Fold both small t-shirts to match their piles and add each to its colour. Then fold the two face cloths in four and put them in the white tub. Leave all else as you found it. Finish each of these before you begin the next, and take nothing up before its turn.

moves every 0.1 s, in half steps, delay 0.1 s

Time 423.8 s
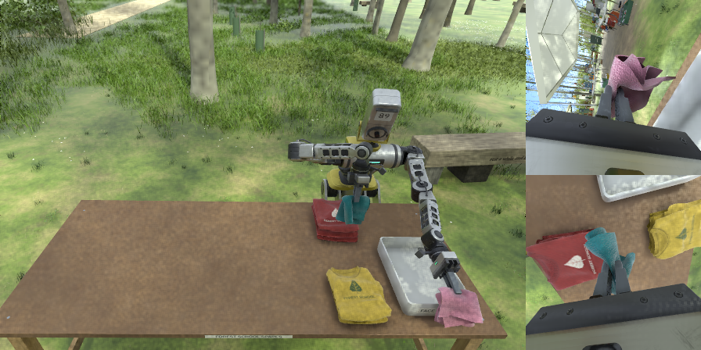C533 R608703521500599483501483401008e548670565 L672722422502520402499598520008e688706546

L500500500
hold
hold
hold
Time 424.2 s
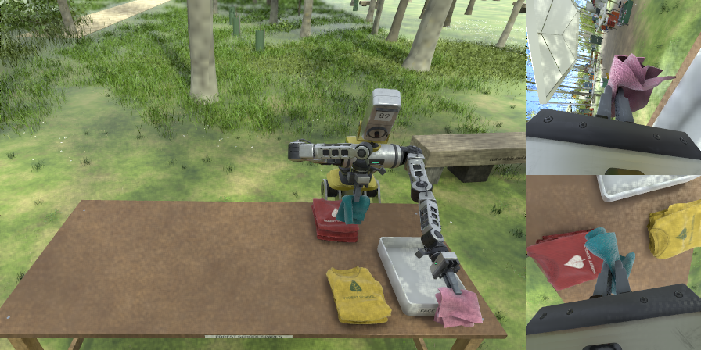C533 R608703521500599483501483401008e548670565 L672723422502521402499598521008e688706546

hold
hold
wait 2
L497504503502500501500
L498514512504500499500
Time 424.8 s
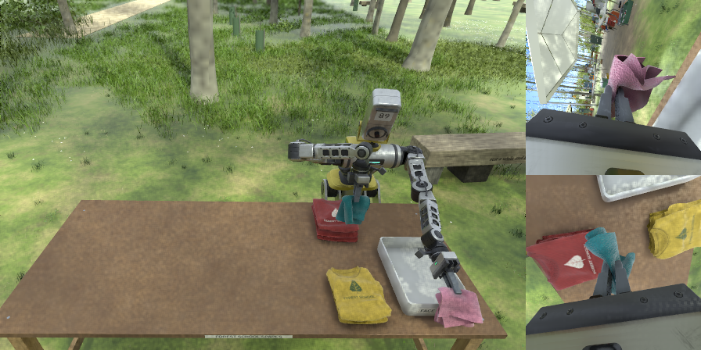C533 R608703521500599483501483401008e548670565 L672723423502521402499598521008e689706546

L501526523509500499500e575470489
L503534530511500499500
L499536535513500500500
L498532537515500501500
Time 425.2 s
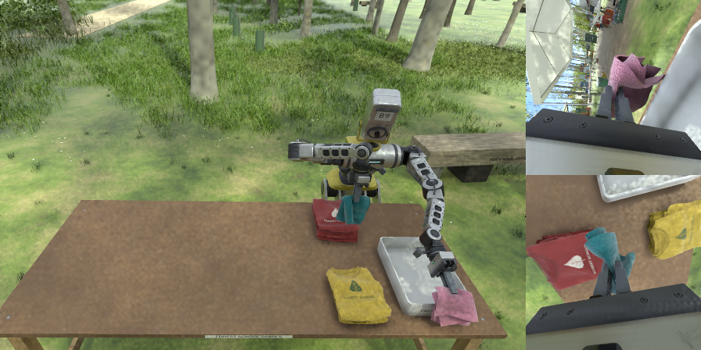C533 R608703521500599483501483401008e548669565 L672729429502528404500596528008e703701545

L500530538516500501500
L498528537516500501500
L498526539516500501500
L498526539516500501500
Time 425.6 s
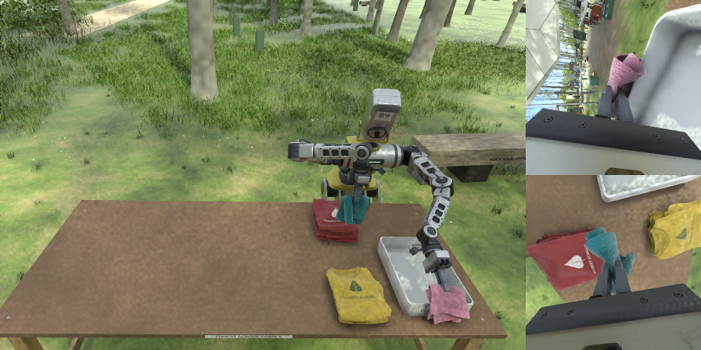C533 R608703521500599483501483401008e548669565 L672735437502539408499592539008e711698545

L500528540519500500500
L500528540519500500500
L500528540519500500500
L497530541519500500500
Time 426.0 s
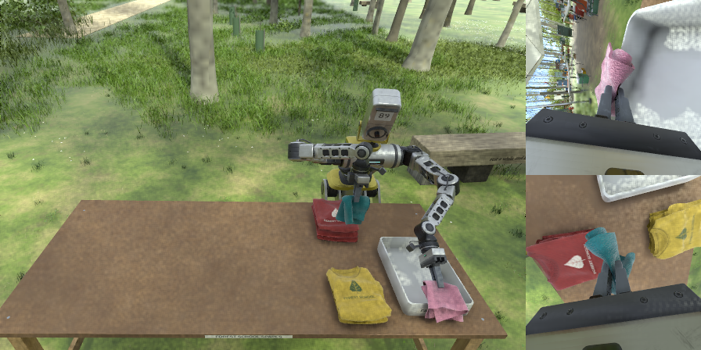C533 R608703521500599483501483401008e548669565 L672740444502549413499587549008e716696546

L498530539520500502500
L498530539520500502500
L500530538521500501500
L498530539521500501500
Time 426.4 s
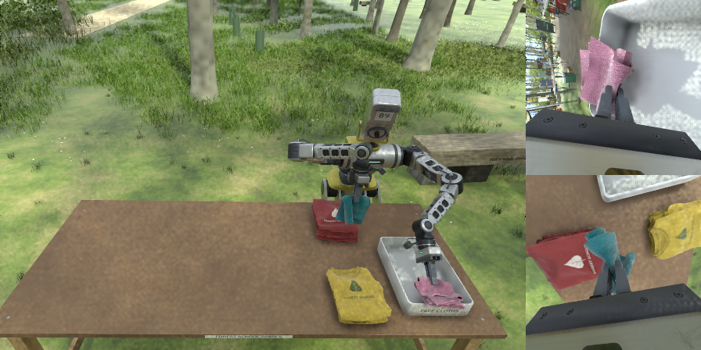C533 R608703521500599483501483401008e548669565 L672747453502560420498580560008e719695547

L498530537521500501500
L499532535519500500500
L501526528515500501500
L499518521510500501500
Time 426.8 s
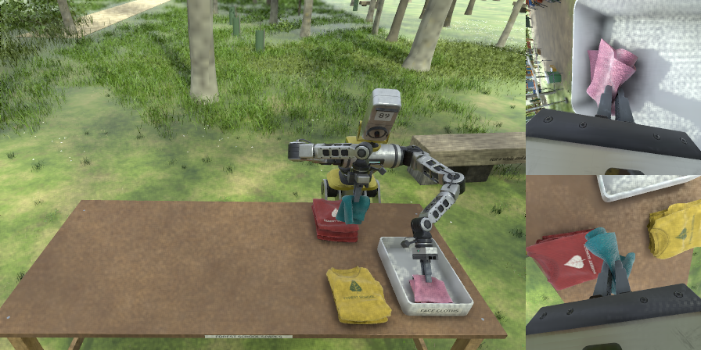C533 R608703521500599483501483401008e548669565 L671754461502571430498570571008e721696548

L499510510508500501500
L499504504
hold
hold
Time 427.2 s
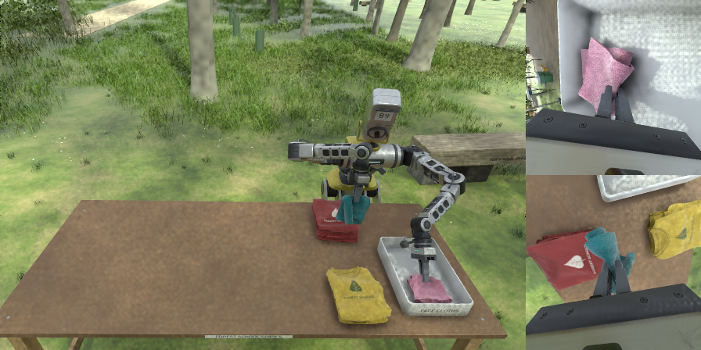C533 R608703521500599483501483401008e548669565 L671755462501573432498568573008e721696548

L502500501500500500510
L501500503500500500526
L501494511
L499488521
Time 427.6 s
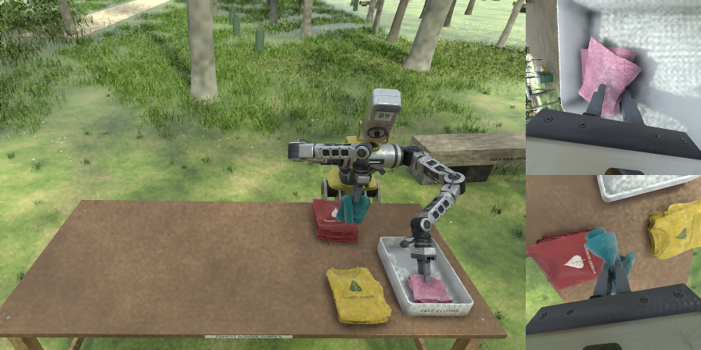C533 R608703521500599483501483401008e548669565 L671755463501573432498568573034e722695548

L499484529
L500482532502500501500
L498478531504500499500
L499474529506500500503e508472507
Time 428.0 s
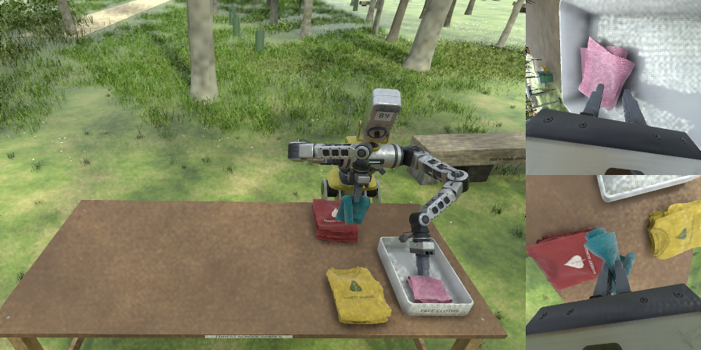C533 R608703521500599483501483401008e548669565 L672751469501574433498567574034e726692549

L499474527511500499500
L501472523513500500500
L499468521515500501500
L500468519515500501500
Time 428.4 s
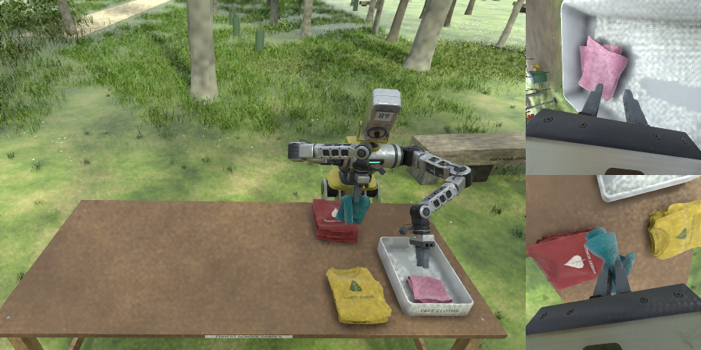C533 R608703521500599483501483401008e548670565 L671745474501579438498562579037e727687551

L499466516513500500500
L499466516513500500500
L499466515513500500500
L503464511512500502500
